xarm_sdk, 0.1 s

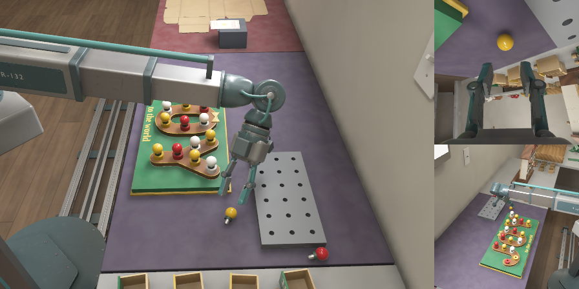R 338 -589 831, -63 -14 -77, 12 -99 8, 39. Base. Camera -62 -899 1457, 54 49 -69, 67 -74 0
arm.set_servo_cartesian([337.7, -588.9, 830.7, 174.0, 39.5, 2.9])
arm.set_gripper_position(348)
base.move(0.0, 0.0, 0.0)

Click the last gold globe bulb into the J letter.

arm.set_servo_cartesian([340.5, -589.7, 822.7, 179.3, 44.2, 13.1])
base.move(0.1, 0.0, 0.0)
